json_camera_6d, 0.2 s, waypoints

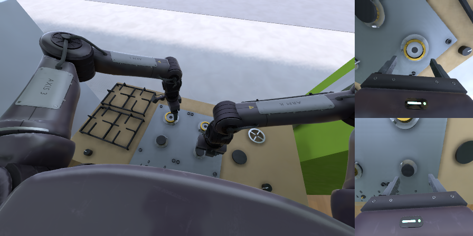R 136 157 574, 0 51 86, 97 21 -12, 78. L -26 -37 702, 0 52 85, -31 -81 50, 90. Base. Head 10 58. Camera 1532, 0 -52 -85
{"right": {"position": [0.136, 0.157, 0.574], "rotation": [0.238, -0.834, 0.498, 0.971, 0.206, -0.119], "gripper": 0.078}, "left": {"position": [-0.026, -0.037, 0.702], "rotation": [-0.950, 0.266, -0.166, -0.313, -0.809, 0.498], "gripper": 0.090}, "base": [0.000, 0.000, 0.000], "head": [0.174, 1.014]}

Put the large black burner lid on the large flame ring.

{"right": {"position": [0.194, 0.173, 0.562], "rotation": [0.238, -0.826, 0.510, 0.971, 0.206, -0.120], "gripper": 0.078}, "left": {"position": [0.025, -0.004, 0.682], "rotation": [-0.950, 0.266, -0.165, -0.313, -0.807, 0.501], "gripper": 0.090}, "base": [0.000, 0.000, 0.000], "head": [0.188, 1.010]}
